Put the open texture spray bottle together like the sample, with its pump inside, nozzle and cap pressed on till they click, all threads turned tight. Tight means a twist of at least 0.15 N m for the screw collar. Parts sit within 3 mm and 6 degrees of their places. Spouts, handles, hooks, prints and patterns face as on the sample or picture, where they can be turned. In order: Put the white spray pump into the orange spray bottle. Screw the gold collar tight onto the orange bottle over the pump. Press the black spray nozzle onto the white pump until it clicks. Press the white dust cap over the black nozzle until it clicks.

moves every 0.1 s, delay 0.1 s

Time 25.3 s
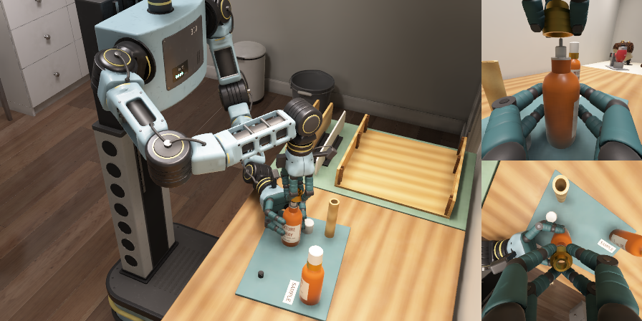C537 R533699477500600500522500402013t519485630i519514630m481506630r481493630e463651447 L533724477538500408408500462041t519528630i519470631m481470631r481528631e493697597

R496515501
R497517501
R498517501
R499514501500502500500
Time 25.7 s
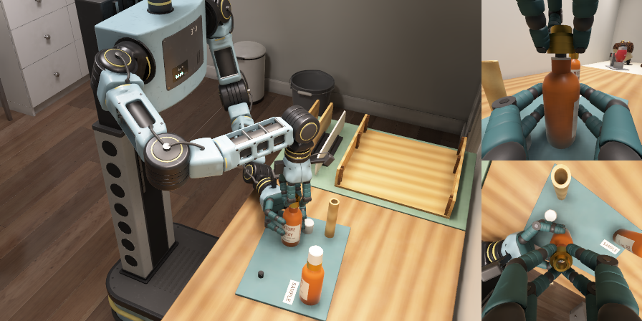C537 R532705477500600500522500402013t519485630i519514630m481506630r481493630e462652447 L533724477538500408408500462041t519528630i519470631m481470631r481528631e493697597

R499509502500516500500
R499504502500534500500
R499501503500552500500
R499501503500563500500t499507497i501488495m501495498r501504498
